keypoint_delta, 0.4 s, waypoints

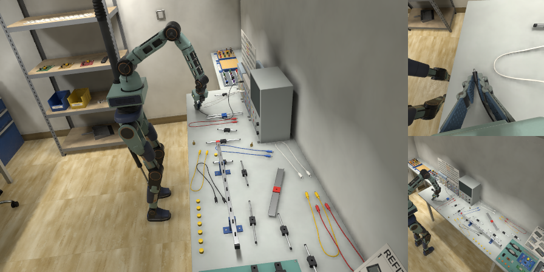R -147 966 1863, -21 87 45, 90 -1 43, 11. Base. Camera 994, -6 55 84, 99 10 0

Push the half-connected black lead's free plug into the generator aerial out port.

R457468362527500515510501499
